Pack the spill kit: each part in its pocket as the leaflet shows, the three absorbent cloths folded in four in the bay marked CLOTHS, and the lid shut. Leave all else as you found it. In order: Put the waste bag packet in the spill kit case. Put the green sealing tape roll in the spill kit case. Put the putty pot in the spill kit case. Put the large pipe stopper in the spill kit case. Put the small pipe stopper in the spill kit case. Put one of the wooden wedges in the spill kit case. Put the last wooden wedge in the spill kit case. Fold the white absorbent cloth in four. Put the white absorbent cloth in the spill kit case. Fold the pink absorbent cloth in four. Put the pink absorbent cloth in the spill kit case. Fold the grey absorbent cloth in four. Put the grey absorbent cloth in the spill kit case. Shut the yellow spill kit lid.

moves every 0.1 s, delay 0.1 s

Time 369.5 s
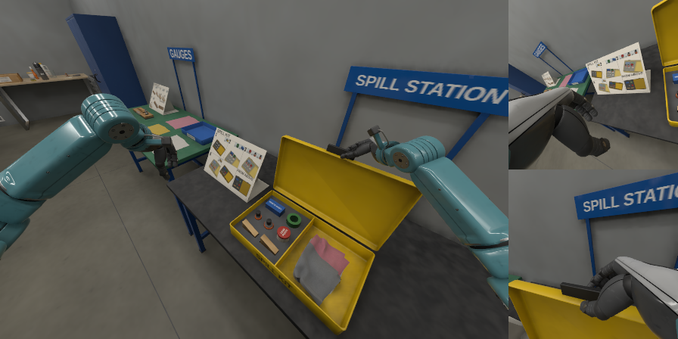C537 R580578376449567555569493572021t515529624i521565625m504565626e607576267 L436577352500600500509500400046t515484624i521423625m504422625e386561288

R484500484504500497500
R484501484504499497500
R484501484503499496500m500501500e504507491
R484502484503500496500e503506492
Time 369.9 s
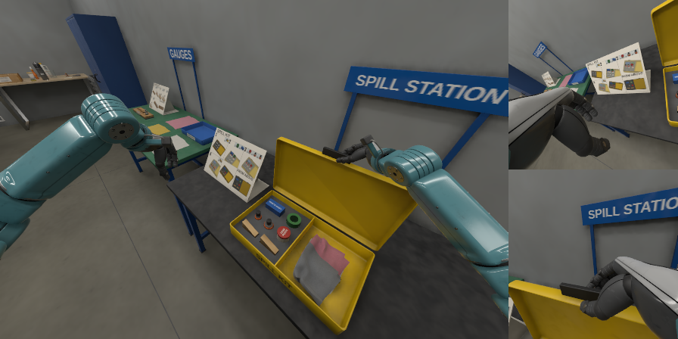C537 R574577369453566559568485571021t515529624i521564626m504565625e608580263 L436577352500600500509500400046t515484624i521423625m504422625e386561288

R484503484503500497500i500499499
R484504484503500497500
R484505484503500497500
R485506484503500497500
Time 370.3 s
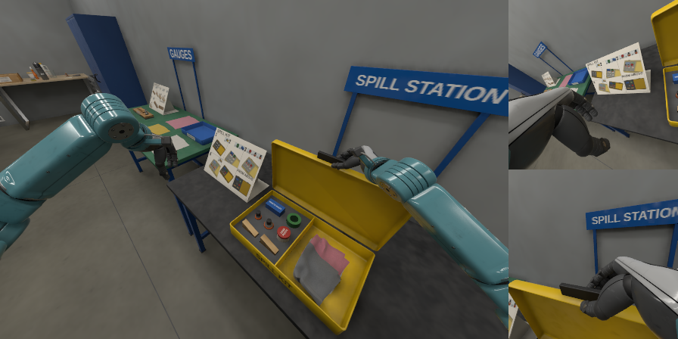C537 R567577362457565563568478570021t515529624i521564625m504565625e609583260 L436577352500600500509500400046t515484624i521423625m504422625e386561288

R485507485503499496500i501500500
R485508485503499496500i500501500
R487508487502500497500
R490507491501500498500
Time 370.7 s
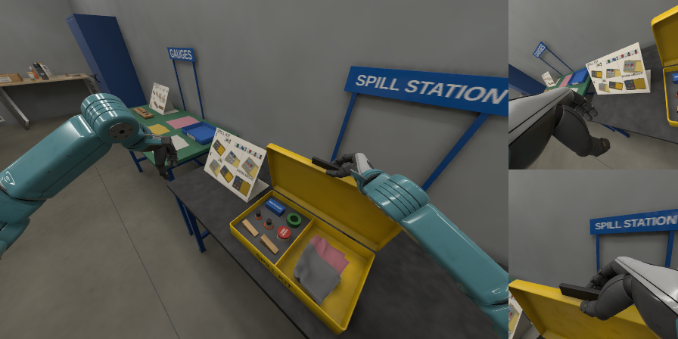C537 R561579356460563566566470569021t515529624i521564625m505565625e608587257 L436577352500600500509500400046t515484624i521423625m504422625e386561288

R494506495m499500500
R497506497500500499500
Rm499501501
R501504501
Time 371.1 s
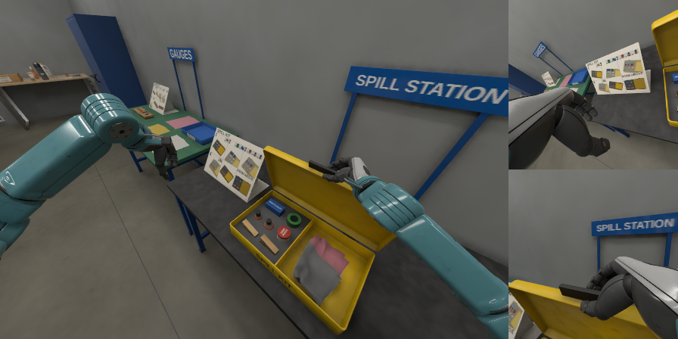C537 R558580353461563567565467568021t515529624i521565625m504565624e607590255 L436577352500600500509500400046t515484624i521423625m504422625e386561288

hold
hold
R502500502497500502500t500494500i500506500m499508501
R503497503496500503500m499510501
R505497505495501504500m499510501
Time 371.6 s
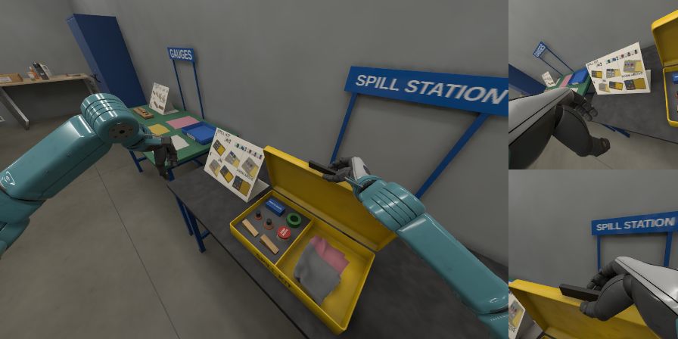C537 R558580353460564566566470569027t515526624i521568625m504568625e607589255 L436577352500600500509500400046t515484624i521423625m504422625e386561288

R505498506493500506500m500503500e503491507
R504500505492500507500m501498500e503491507
R505501504492500508500
R503504504493500507500
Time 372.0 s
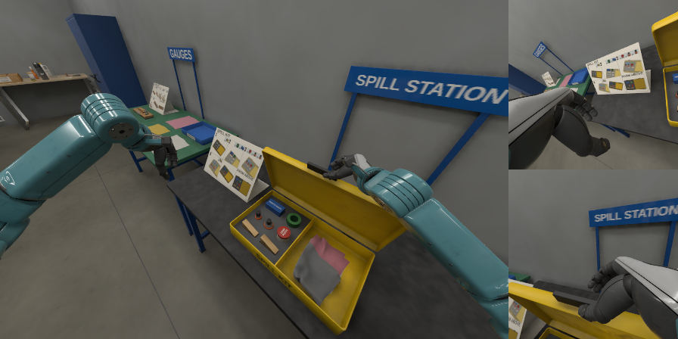C537 R560579355454566560568483571035t515522624i521571625m504573626e607586258 L436577352500600500509500400046t515484624i521423625m504422625e386561288

R503505503494500506500
R501505501
R499504499
R497503497
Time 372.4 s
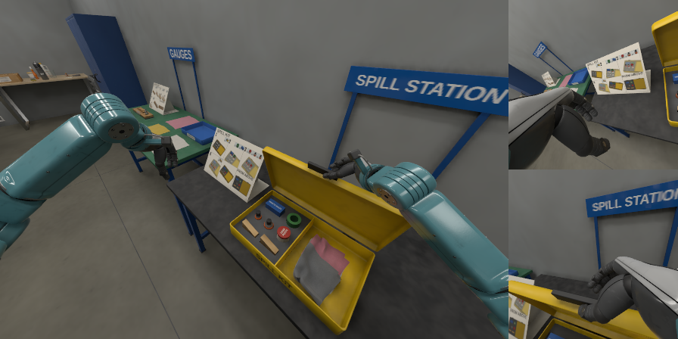C537 R560581355450567555569493572034t515522624i521571625m504572626e607586259 L436577352500600500509500400046t515484624i521423625m504422625e386561288

R495502495501500499500
R492503491502500497500
R489505488504500496500
R487507487504500496500
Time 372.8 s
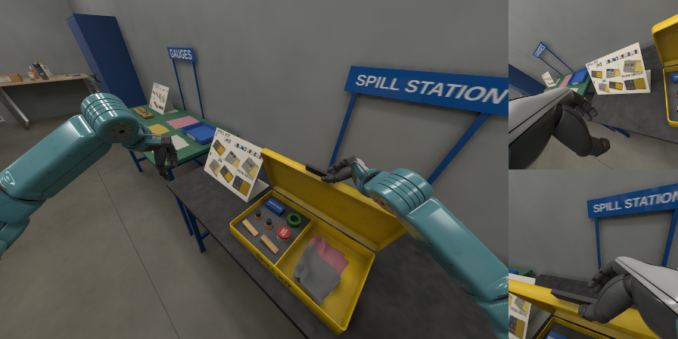C537 R558582352452567556569489572034t515522624i521571625m504572626e607587258 L436577352500600500509500400046t515484624i521423625m504422625e386561288

R487507487504500496500
R487507487504500496500
R487508487505500496500
R487508487505500496500
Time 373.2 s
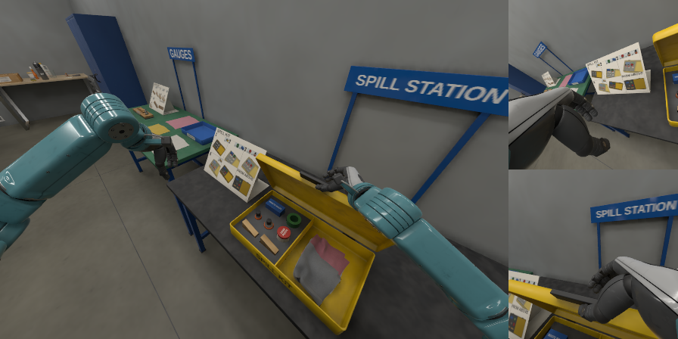C537 R552585347456566561568480571034t515522624i521571625m504572626e605591255 L436577352500600500509500400046t515484624i521423625m504422625e386561288

R487509487504500496500e497507493
R488509487504500496500
R489509488504500496500
R490509489504500497500
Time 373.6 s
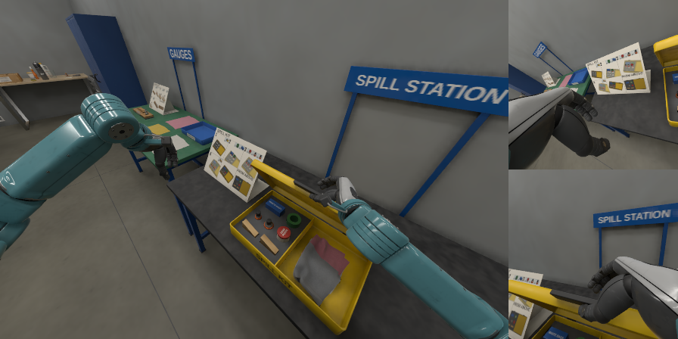C537 R547589341460564565566472569034t515522624i521571625m504572626e603595251 L436577352500600500509500400046t515484624i521423625m504422625e386561288

R491509491503500497500
R493506494502500498500t500502500
R496503496501500499500
hold
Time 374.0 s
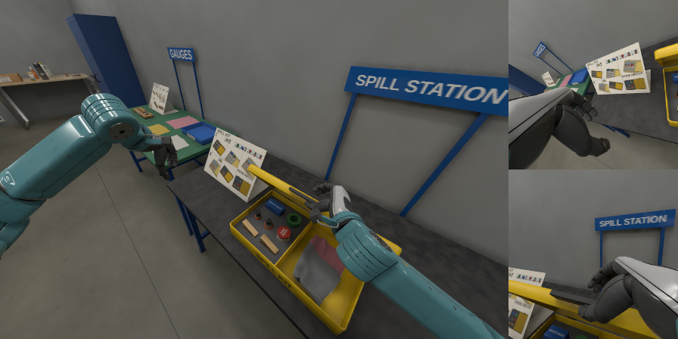C537 R544592338462563568565466568035t515522625i521571625m504572626e601599249 L436577352500600500509500400046t515484624i521423625m504422625e386561288

Rt501502500
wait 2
R499502499501500499500t501502499
R497503497
R494506494502499498500t501502499
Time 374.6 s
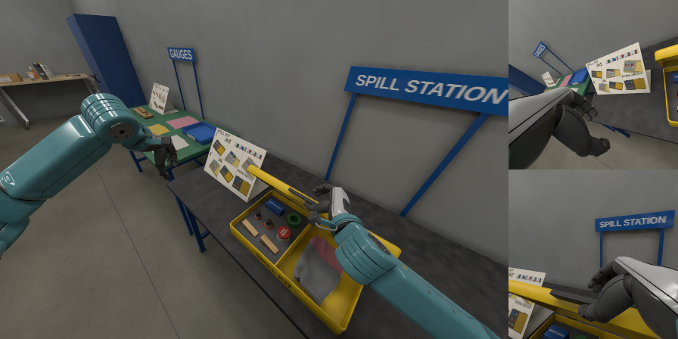C537 R543593337463563568565465567034t515522624i521571625m504572626e601599248 L436577352500600500509500400046t515484624i521423625m504422625e386561288

R492508492503500497500
R490511489504500496500
R489513488505500496500t500502500
R489513488505500496500
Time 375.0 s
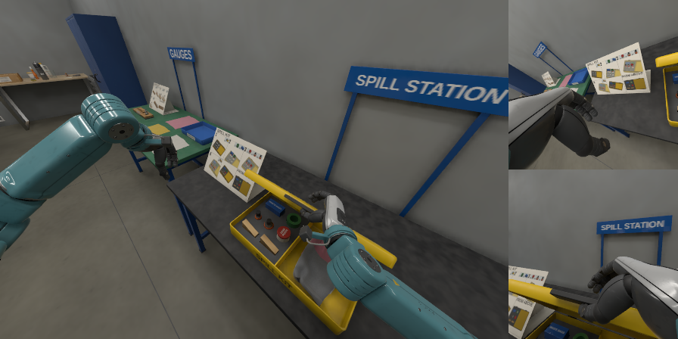C537 R540597334465561571563459566034t515522624i521571625m504572626e599602245 L436577352500600500509500400046t515484624i521423625m504422625e386561288

R489514489505500495500e495507491
R489515489504500495500t500502500e495506492
R489516489504500496500
R490516489505500496500
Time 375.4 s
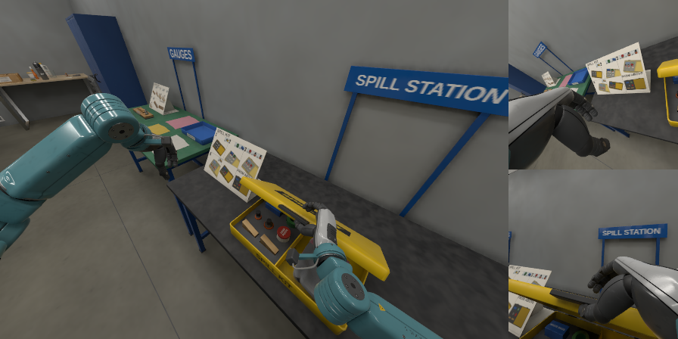C537 R535603329470558575560450563034t515522624i521571625m504572626e596605240 L436577352500600500509500400046t515484624i521423625m504422625e386561288

R491516490505500496500
R491516490505500495500
R491517490504500495500t500503500
R491517491504500496500
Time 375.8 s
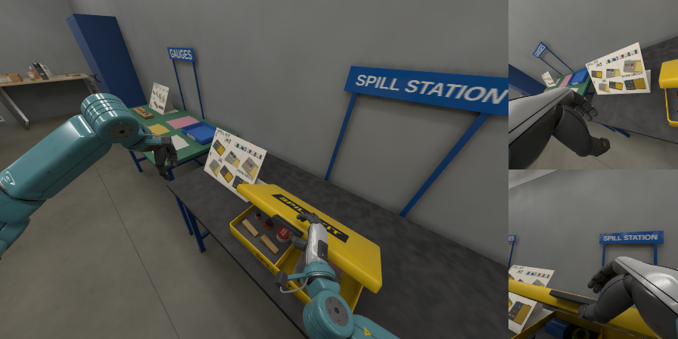C537 R531610325474554580556441559034t515522624i521571625m504572626e593608235 L436577352500600500509500400046t515484624i521423625m504422625e386561288

R492517492505500496500e495504495
R492518491505499496500
R492518492504500496500
R493519493504500496500t501504500
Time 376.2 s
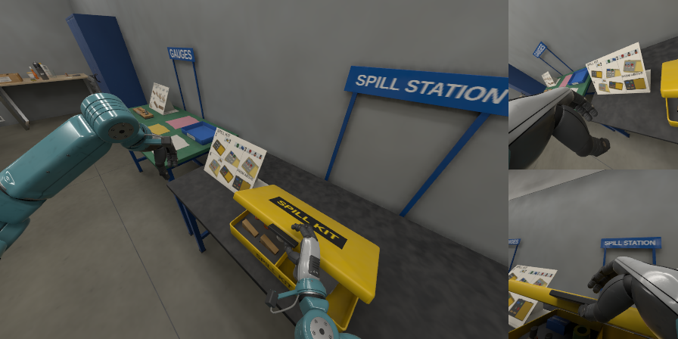C537 R528617321476550583552434554034t515522625i521571625m504572626e590610232 L436577352500600500509500400046t515484624i521423625m504422625e386561288

R493519493505500495500
R494519493505500495500
R494519494504500496500t500503499
R494519494504500496500
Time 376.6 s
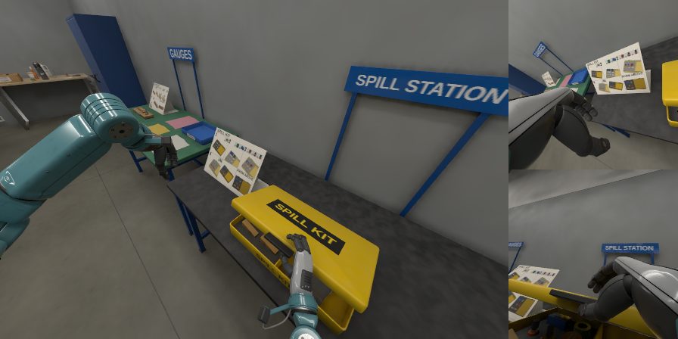C537 R525625318480546587547427549033t515523625i521571625m504572626e587612230 L436577352500600500509500400046t515484624i521423625m504422625e386561288

R495520494505500495500
R495520495505500495500
R496520495504500496500
R496520495504500496500e491502504
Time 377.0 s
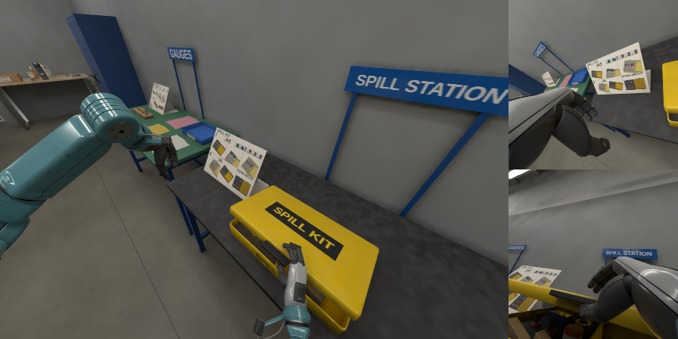C537 R522633316483541590542421544034t515522624i521571625m504572626e583614230 L436577352500600500509500400046t515484624i521423625m504422625e386561288

R496521496504500496500
R497520497504500496500
R498518497504500496500
R498516498503500496500
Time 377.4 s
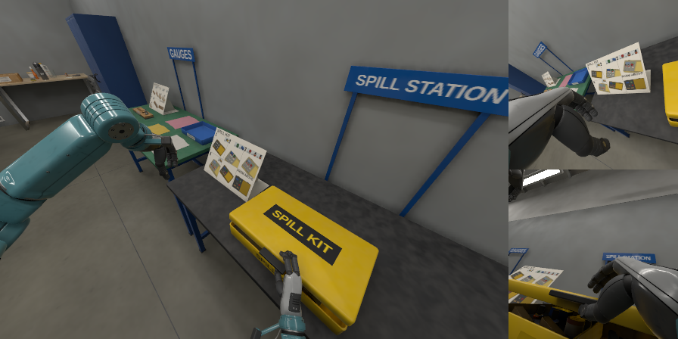C537 R521642314485536592537416538034t515522624i521571625m504572626e578615231 L436577352500600500509500400046t515484624i521423625m504422625e386561288

R499514498503500497500
R499511498502500498500
R499508499501500498500
R499505499501500498500
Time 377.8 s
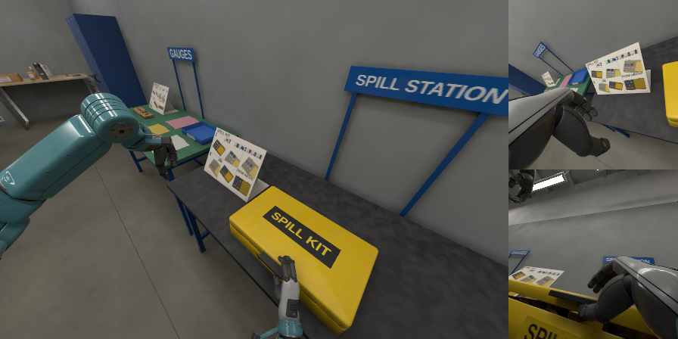C537 R520647313487532594534412535034t515522624i521571625m504572626e573616232 L436577352500600500509500400046t515484624i521423625m504422625e386561288

R500503500
hold
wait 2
R500500500t501505499
R500501500
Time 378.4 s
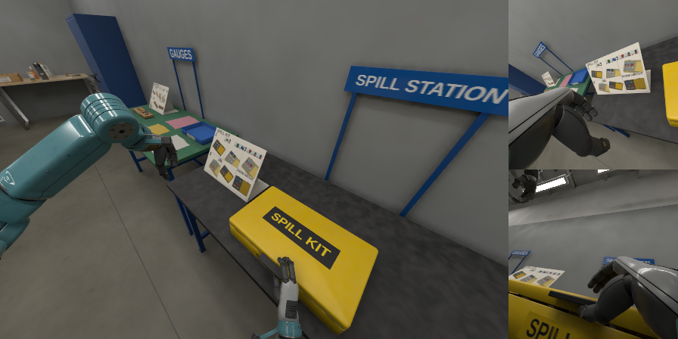C537 R520649313487531594532412534035t515521624i521571625m504572626e571616233 L436577352500600500509500400046t515484624i521423625m504422625e386561288

R500502499t501506499
R500503499
R500503500
R500503500
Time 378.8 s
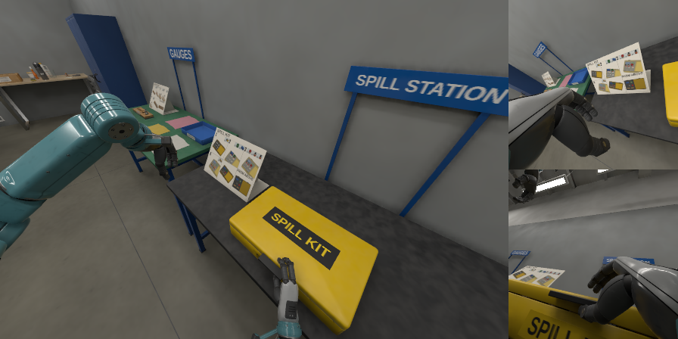C537 R520650313487531594532412534034t515522624i521571625m504572626e570616233 L436577352500600500509500400046t515484624i521423625m504422625e386561288

R500503500
R500504499t501504500
R500504499
R500504500
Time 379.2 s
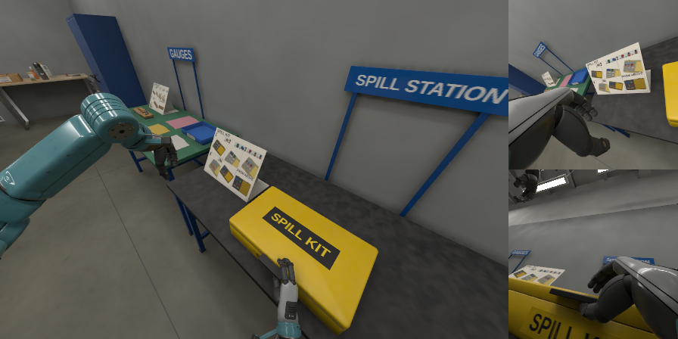C537 R520651313487531594532412534031t516525624i521571625m504572626e569616233 L436577352500600500509500400046t515484624i521423625m504422625e386561288

R500504500t500497500
R500504500t499496500
R500504500
R500504500m500499499
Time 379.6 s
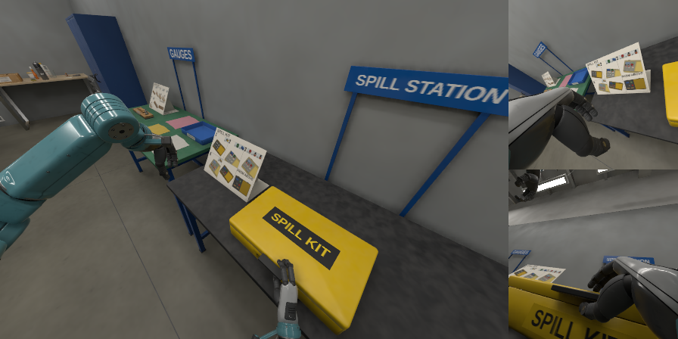C537 R520653313487531594532412534032t516524624i521571625m504572626e568616233 L436577352500600500509500400046t515484624i521423625m504422625e386561288

R500504500
R500504500m500496499
R500505500
R501506500m499493499
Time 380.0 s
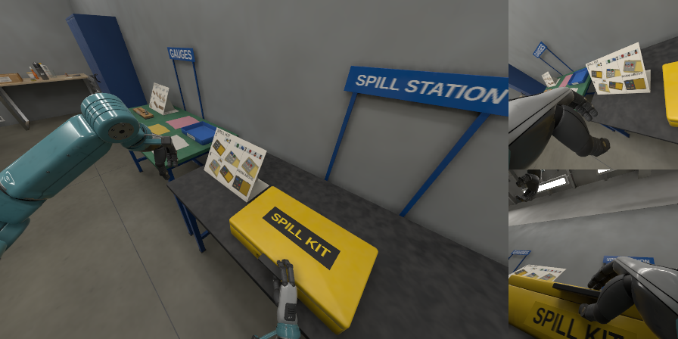C537 R520654313487531594532411533035t515523624i521571625m505575626e567616234 L436577352500600500509500400046t515484624i521423625m504422625e386561288

R501507501
R501507501m499490498
R501508501i500499501m499488498
R501500501499500500500m499486497
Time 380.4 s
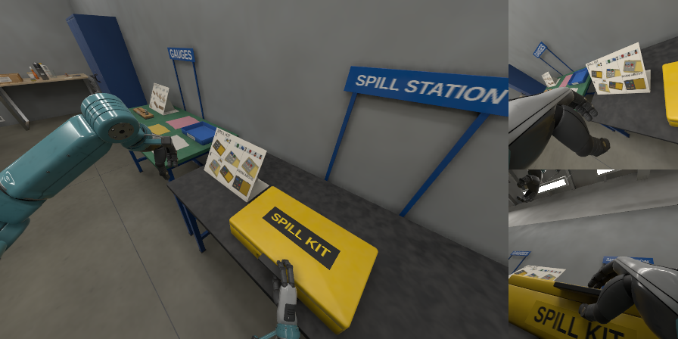C537 R520654313487530595532411532037t515523624i521572625m505578626e566616234 L436577352500600500509500400046t515484624i521423625m504422625e386561288

Rm499485497
Rm500485496
Ri500500499
Rm500486496
Rm500486496
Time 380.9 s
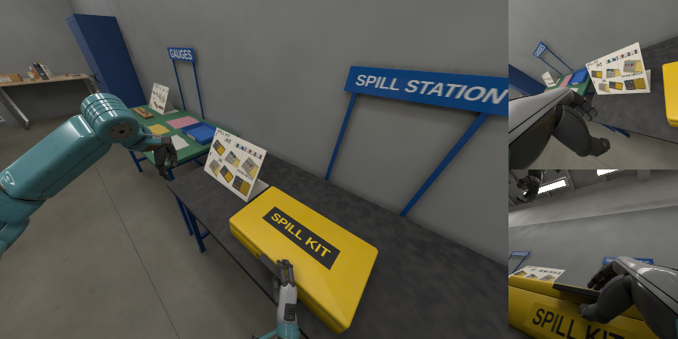C537 R520653313488530595532411532034t515523624i521571625m504574626e567616234 L436577352500600500509500400046t515484624i521423625m504422625e386561288

R501503499497500501500t500494500i500506500m500491496 Lt500504500i500495500m500496500
R502502497t500489500i500511500m500498497 Lt500510500i500490500m500490500
R503501493497500501500t500484500i500515500m500505498 Lt500515500i500485500m500486500
R505499486498500501500t500483500i500517500m500511499 Lt500517500i500484500m500484500
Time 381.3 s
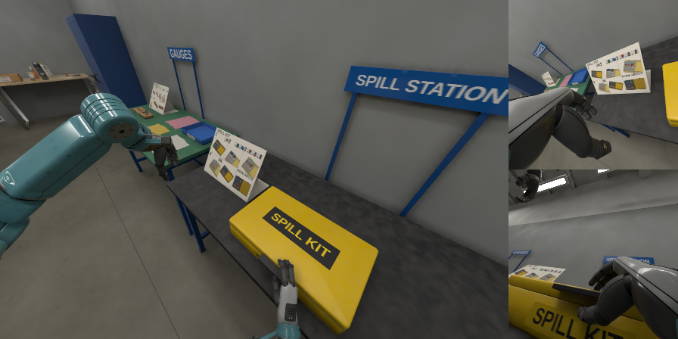C537 R520653313487532594532412534046t515515624i521579625m504575624e568616233 L436577352500600500509500400060t515490624i521415626m504415625e386561288

R506498481498500501500t500482500i500517500m500517501 Lt500518499i500486500m500483500
R507498477t500483500i500514500m500525501 Lt500514499i500491500m500486500
R507494478t500486499i500509500m500521501 Li500493499
R507486484499500502500i500507499
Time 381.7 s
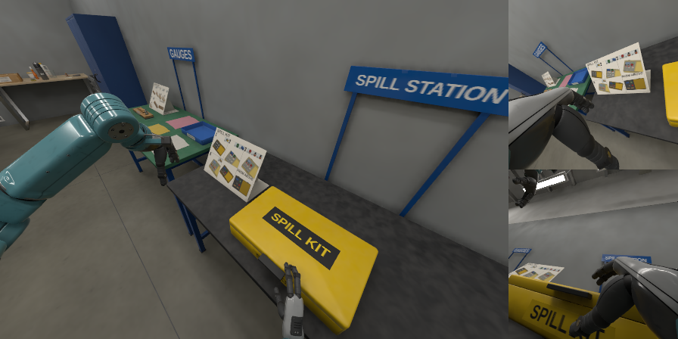C537 R523653304487534593533413536092t515493624i521601625m504598625e573616228 L436577352500600500509500400096t515511623i521397625m504395626e386561288

R506479492498500503500
R506476497497500503500
R505474501497500503500
R505474503497500504500
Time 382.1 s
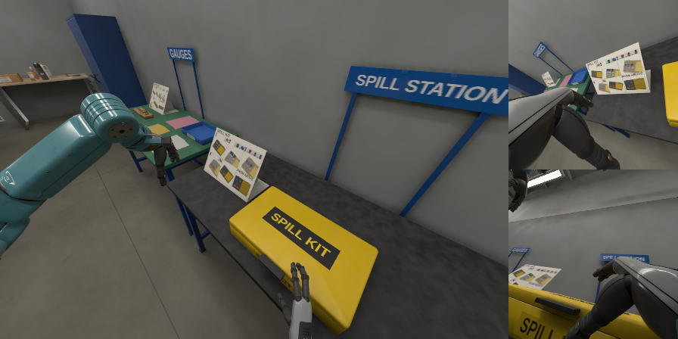C537 R525644301486537592536416540096t515488623i521605624m504606625e582615223 L436577352500600500509500400096t515512623i521395624m504394626e386561288

R506474504496500504500
R507474505496500504500
R507475508496500505500
R507477511496500505500
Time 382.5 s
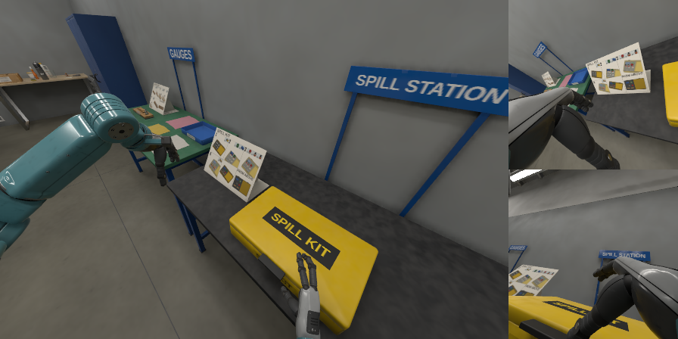C537 R528633303483542589542421545096t515488623i521605624m504606625e589612222 L436577352500600500509500400096t515512623i521394624m504394626e386561288

R508478514495500505500
R509479516495500505500e511494508
R509480517495500505500e510494510
R509481517494500506500e509494509
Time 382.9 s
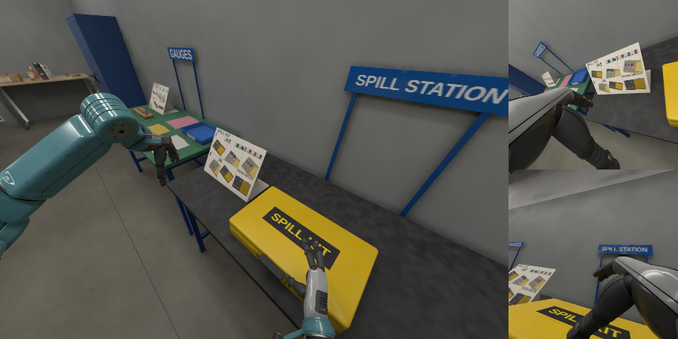C537 R531624309480547586547428551096t515488623i521605624m504606625e594610223 L436577352500600500509500400096t515512623i521394624m504394626e386561288

R510481518494500506500e508495509
R509481518495500505500e507495510
R509481518495500505500e506495512
R509481517494501505500e506494512
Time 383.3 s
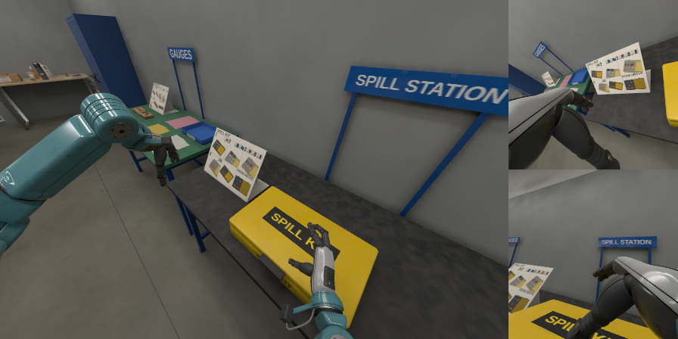C537 R535616316476552582553437557096t515488623i521605624m504606625e598607227 L436577352500600500509500400096t515512623i521394624m504394626e386561288

R509481517494501505500e506494513
R509481517495500506500
R509483516495500505500
R507485514496500504500
